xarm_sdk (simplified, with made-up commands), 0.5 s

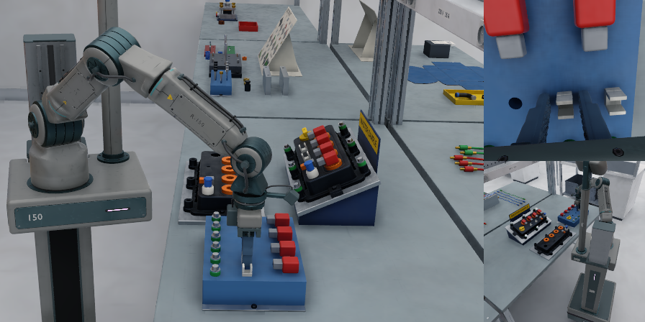R 533 361 75, 0 -1 -100, 97 -26 0, 30. Base. Camera 1747 -28 780, -89 27 -36, 28 96 3
arm.set_servo_cartesian([532.8, 360.8, 74.8, -179.9, 0.4, 75.1])
arm.set_gripper_position(229)
base.move(0.0, 0.0, 0.0)

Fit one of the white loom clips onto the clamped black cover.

arm.set_servo_cartesian([533.0, 360.2, 84.3, -179.9, 0.4, 75.1])
arm.set_gripper_position(51)
